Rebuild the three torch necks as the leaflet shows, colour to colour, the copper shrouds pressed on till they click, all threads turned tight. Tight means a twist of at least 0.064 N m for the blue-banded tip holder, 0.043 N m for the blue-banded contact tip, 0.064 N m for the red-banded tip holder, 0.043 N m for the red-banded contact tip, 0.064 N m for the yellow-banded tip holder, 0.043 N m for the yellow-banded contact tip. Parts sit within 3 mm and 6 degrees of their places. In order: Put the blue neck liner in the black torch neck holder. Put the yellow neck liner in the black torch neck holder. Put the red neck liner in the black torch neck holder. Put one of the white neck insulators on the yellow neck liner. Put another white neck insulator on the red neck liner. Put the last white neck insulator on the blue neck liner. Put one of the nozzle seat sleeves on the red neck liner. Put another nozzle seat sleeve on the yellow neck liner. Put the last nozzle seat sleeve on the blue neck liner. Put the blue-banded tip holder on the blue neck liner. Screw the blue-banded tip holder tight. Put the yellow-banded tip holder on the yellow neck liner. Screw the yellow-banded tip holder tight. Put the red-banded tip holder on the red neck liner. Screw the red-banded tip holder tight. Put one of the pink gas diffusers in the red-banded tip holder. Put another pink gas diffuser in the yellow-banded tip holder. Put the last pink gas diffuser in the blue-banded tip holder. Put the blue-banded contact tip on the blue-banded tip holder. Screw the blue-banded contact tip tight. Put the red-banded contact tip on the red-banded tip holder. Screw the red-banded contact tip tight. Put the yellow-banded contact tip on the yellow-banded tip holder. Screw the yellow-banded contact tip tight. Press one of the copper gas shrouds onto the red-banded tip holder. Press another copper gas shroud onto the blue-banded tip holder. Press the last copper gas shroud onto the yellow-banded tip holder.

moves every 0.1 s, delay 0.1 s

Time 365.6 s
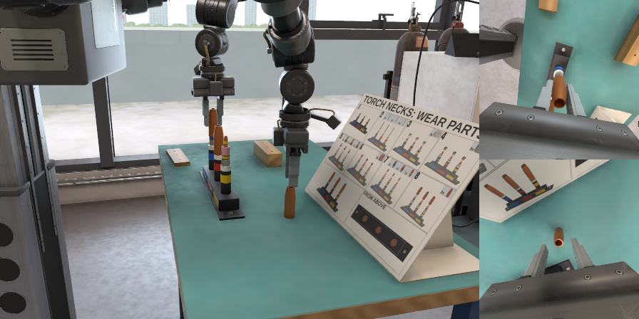C518 R530582461500600500501500400046e512474416 L482563518501600500595499531025e497465569

L499514500499484500500
L501508500499473501500
L501501500500465500500
L500501500500460500500e500499497
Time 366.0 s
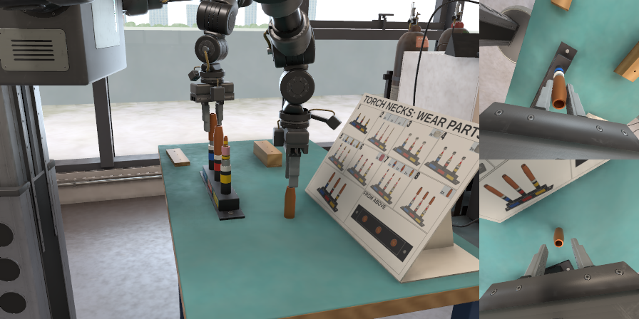C518 R530582461500600500501500400046e512474416 L482567518500600500581501558025e498469569

L500498500500462500500
L500498500500475500500
L500499500
hold
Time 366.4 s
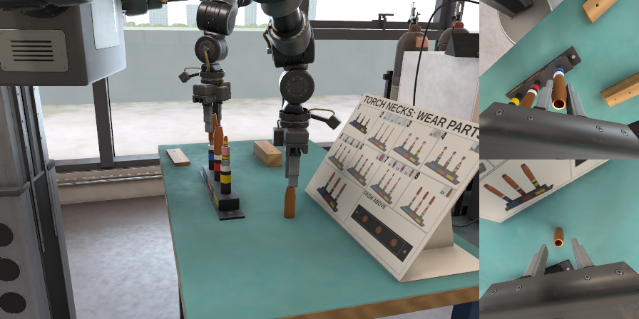C518 R530582461500600500501500400046e512474416 L482567518500600500555500584025e498468569

L500500500500500500500
hold
L500502500
L500505500
L500509500
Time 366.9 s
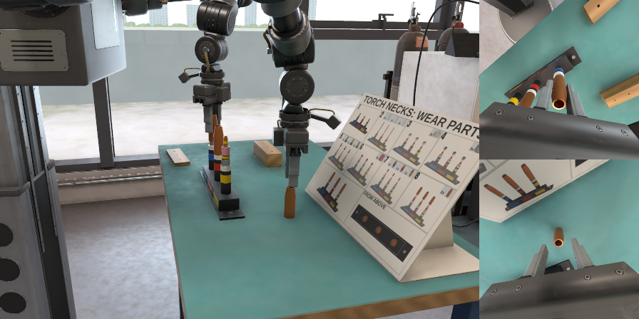C518 R530582461500600500501500400046e512474416 L482568518500600500555500584025e498469569

L500510500
L500510500
L500507500
L501507501
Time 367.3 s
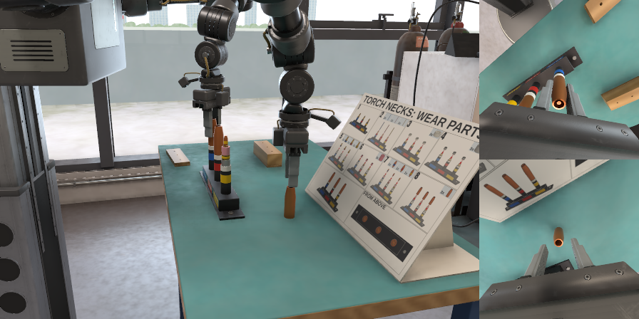C518 R530582461500600500501500400046e512474416 L482570518500600500555500584025e498471569

hold
hold
R501508501 L501504501
R501515502e501517500 L500501501
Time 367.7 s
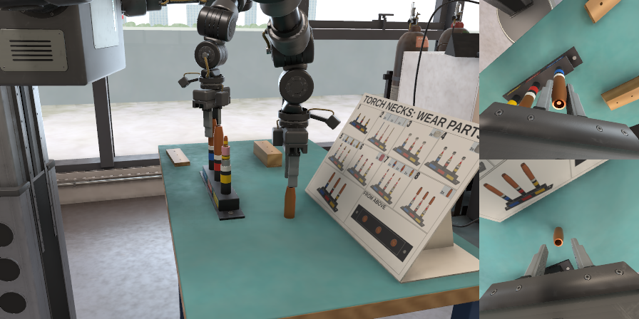C518 R530584461500600500501500400046e512474416 L482570518500600500555500584025e498472569

R501524501e501523502 L501499501
R501527500e500524503 L501498501
R500526500 L501497501
R500520501
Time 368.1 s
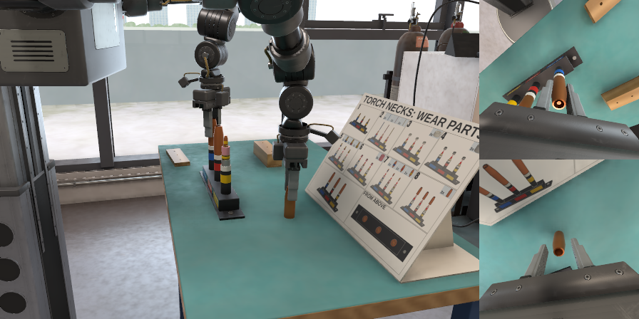C518 R530592461500600500501500400046e512484417 L482570518500600500555500584025e498471569

R500514500
R500509500
hold
hold
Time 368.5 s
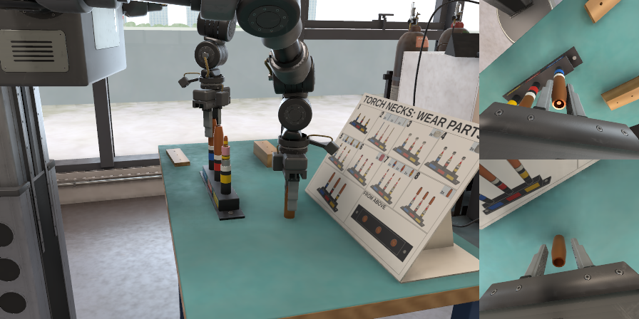C518 R530597461500600500501500400046e512487418 L482570518500600500555500584025e498471569

hold
hold
hold
R499500500500500500468 L501498501500500500521
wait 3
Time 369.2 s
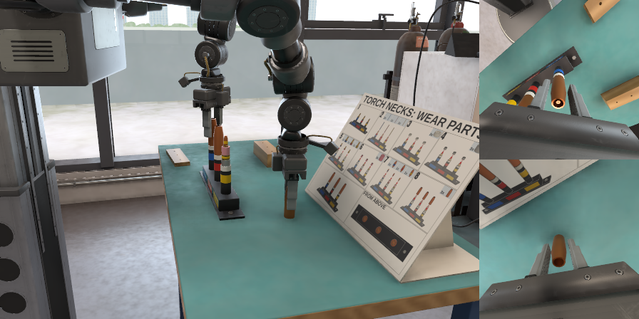C518 R530596461500600500501500400025e512487417 L482570518500600500555500584046e498471569

hold
hold
R500497500 L499497499
R500492500 L499492500
R497481501 L499484500
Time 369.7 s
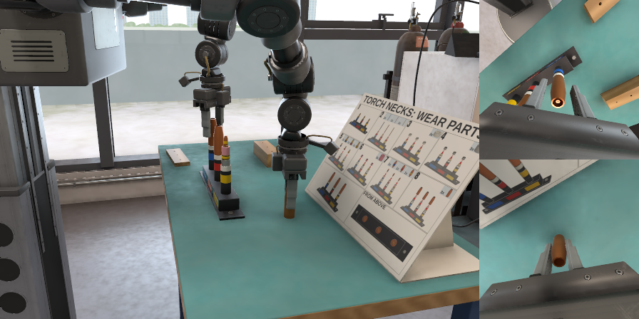C518 R530596461500600500501500400025e512486417 L482569518500600500555500584046e498470569

R492470503 L500476500
R486458506 L500469500
R479450507 L500467501
R474446509 L503471505e491471509
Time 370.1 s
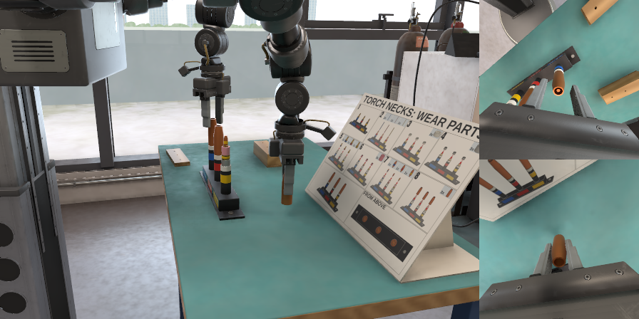C518 R527583463500600501501501400025e512475414 L482559518500600500555500584046e496460571

R472446510 L508478511
R470446511e494458502 L513487520
R469449512 L515496530
R466451513 L514502534
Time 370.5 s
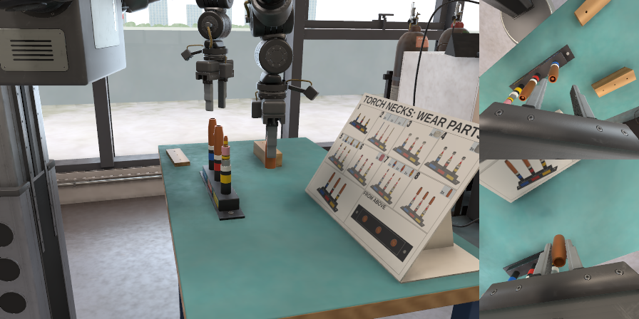C518 R515562466501600501501501400025e510459414 L486551524500600500555500583046e491455580

R462455514 L510505531
R460464514 L506505522
R461477513 L503504514
R467493511 L502503507
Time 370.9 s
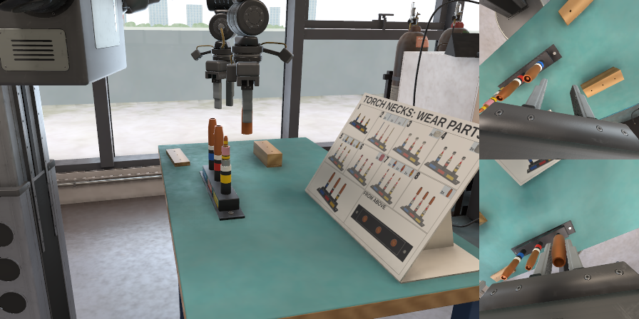C518 R501546472501600500501500400025e507448418 L489553535500600499555501584046e486457590

R477506508 L501501503
R487513505e501507511
R495513502
R498509500
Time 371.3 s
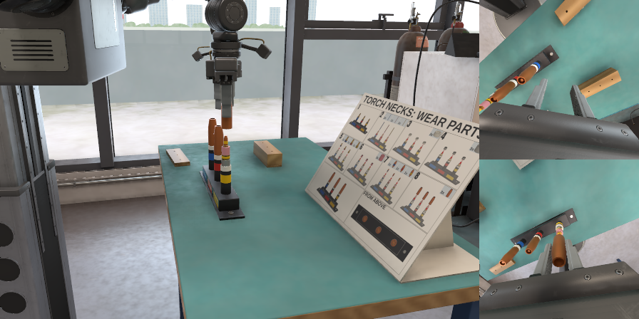C518 R493548475500600500501500400025e507450422 L490554536500600500555500584046e486457590

hold
R500501499
L500500500
R500500500
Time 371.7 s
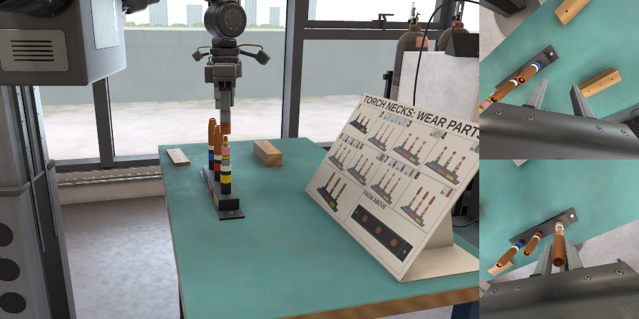C518 R492550474500600500501500400025e507451422 L490554536500600500555500584046e486457590

hold
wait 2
R500506500
R500514499
R500521499
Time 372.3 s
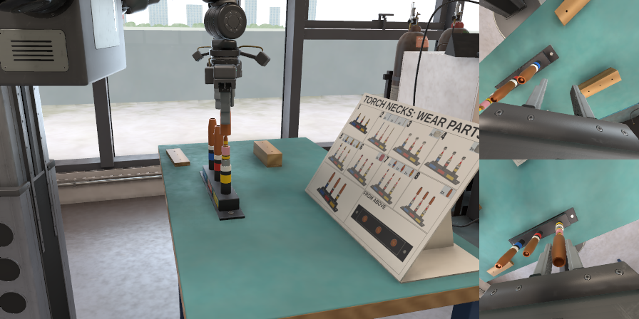C518 R492552474500600500501500400025e508453423 L490554536500600500555500584046e486457590

R501524500
R500525500
R500523500
R499518500
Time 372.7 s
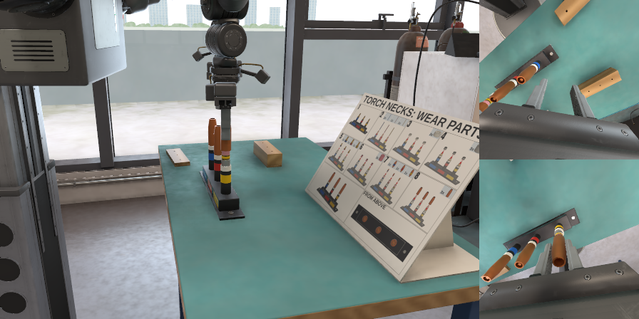C518 R493562474500600500501500400025e509461424 L490554536500600500555500584046e486457590

R499514500500499500500
R500509500500492500500
R500505500500484500500e499500504
R500502500500473500500e498495505
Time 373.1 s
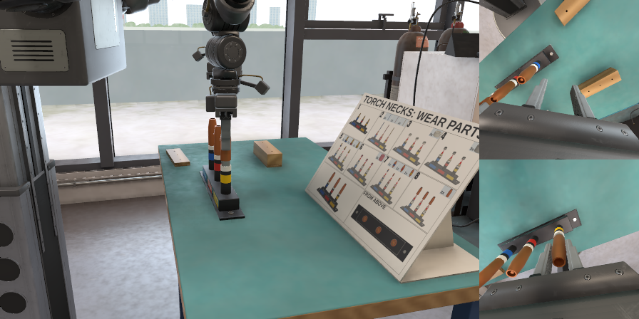C518 R492566474500600500512500401025e510465425 L490554536500600500555500584046e486457590

R500500500500465500500
R499499500500460500500
R500499499500462500500
R500500499500475500500
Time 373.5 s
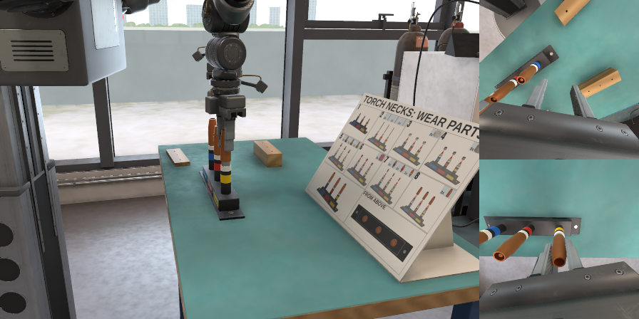C518 R492567474500600500558500418025e509462427 L490554536500600500555500584046e486457590

R500500500500489500500
hold
hold
R499503500
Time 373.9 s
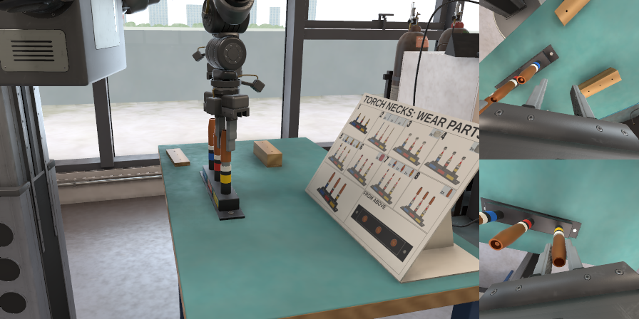C518 R493567474500600500565500424025e509462427 L490554536500600500555500584046e486457590

R499507500
R500510500
R501510500
R500509500
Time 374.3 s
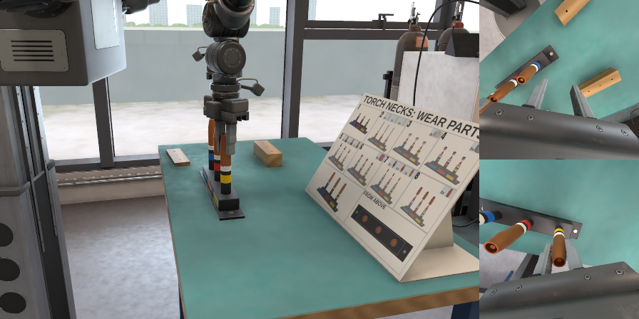C518 R492569474500600500565500424025e509465427 L490554536500600500555500584046e486457590

R500510500
hold
hold
hold
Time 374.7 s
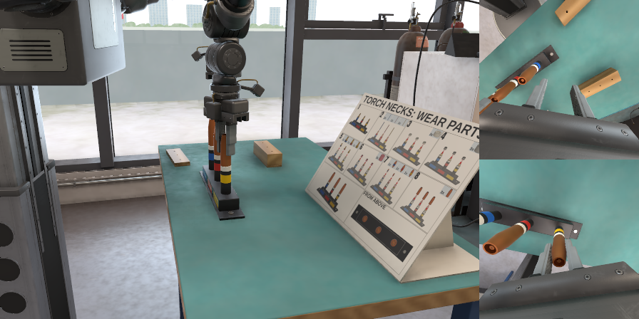C518 R492569474500600500565500424025e510465427 L489554536500600500555500584046e486458590

R500506500
R500503500
R500500500
R500498500
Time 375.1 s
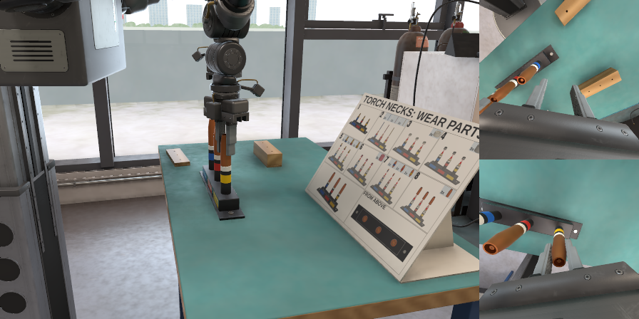C518 R492569474500600500565500424025e510465427 L490554536500600500555500584046e486458590

hold
hold
R500498500500500500521
hold
hold
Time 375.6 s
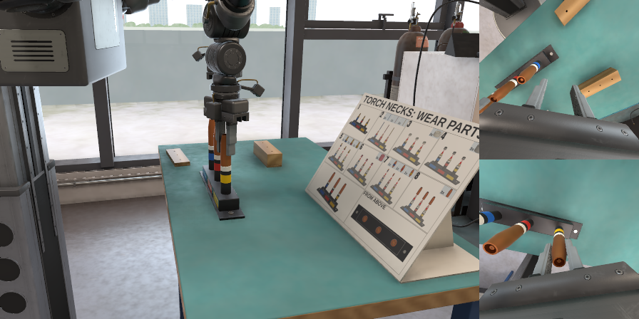C518 R493569475500600500565500424040e510464427 L490553536500600500555500584046e486457590

hold
R500499499 L500500500
R500494499 L503496504
R499487500 L507492508
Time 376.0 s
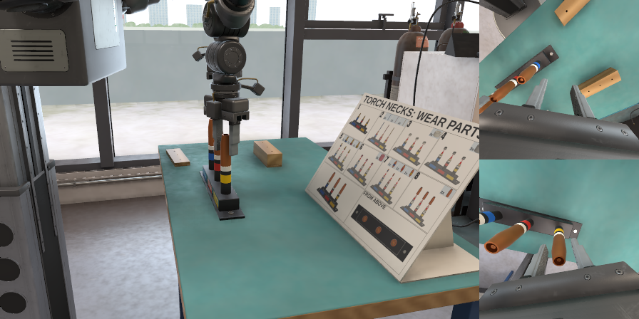C518 R493568474500600500565500424046e509464427 L490553537500600500555500584046e485457591

R499475501e495476500 L511485515
R500465500 L514482520
R504461495 L514482520
R509462488 L512484517
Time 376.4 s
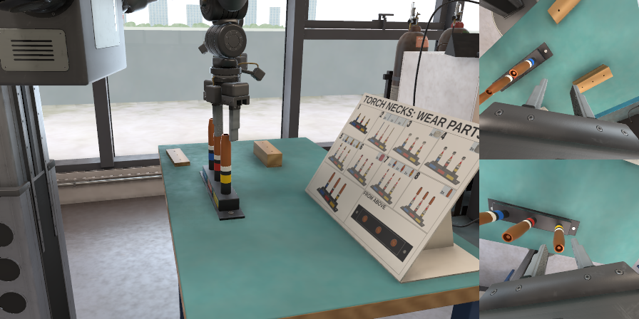C518 R493556474500600500565500424046e507453424 L495547543500600499555500584046e480453597

R519466474 L509488511
R528471463 L507493506e495492502
R533482456 L503497502e498495499
R533491457
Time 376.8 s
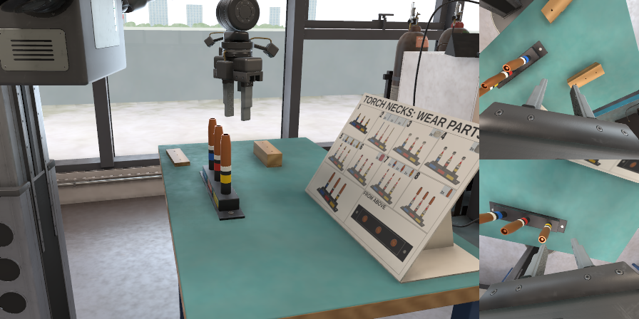C518 R503545462500600500565500424046e505444408 L498544547500600500555500583046e477451599

R529497462 L500500500
R524498470
R517499480
R511499487
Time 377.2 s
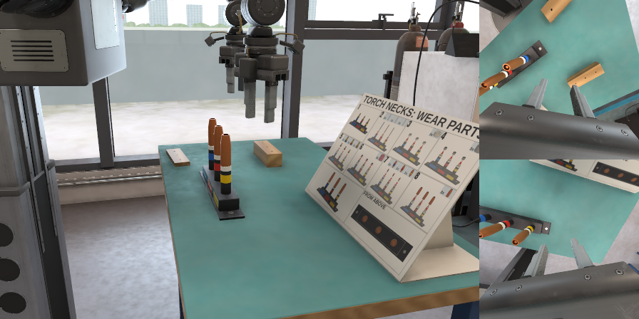C518 R512544449500600500565500424046e504444395 L498544547500600500555500584046e477451599

hold
hold
R500500500
hold
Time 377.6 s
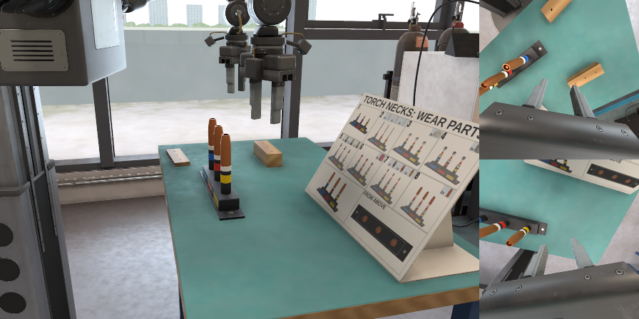C518 R514544448500600500565500424046e504445394 L498544547500600500555500584046e477451599

hold
hold
hold
hold
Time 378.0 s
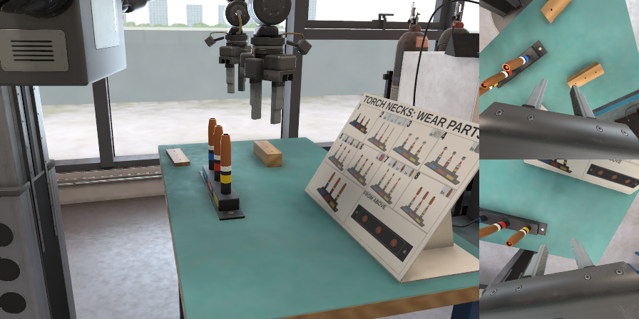C518 R514544448500600500565500424046e504445394 L498544547500600500555500584046e477451599

hold
hold
hold
hold
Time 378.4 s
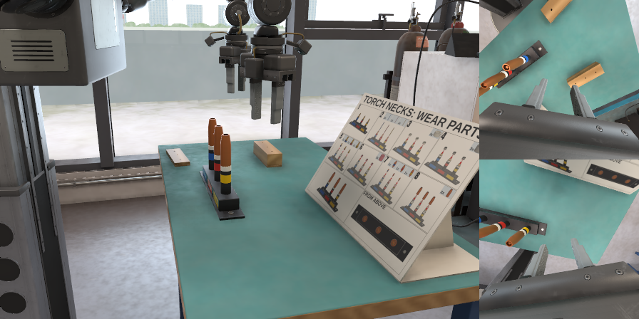C518 R514544448500600500565500424046e504445394 L498544547500600500555500584046e477451599

done
